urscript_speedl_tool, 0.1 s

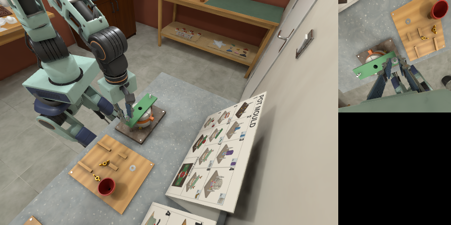R -135 484 353, -1 100 -1, -64 -1 -76, 23. Base. Camera 1482, 5 79 61, 100 -6 0

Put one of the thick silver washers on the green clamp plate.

speedl(in_tool([-0.011, -0.016, 0.006, 0.00, 0.00, 0.00]), a=5)
rq_move(221)
set_base([0.000, 0.000, 0.00])
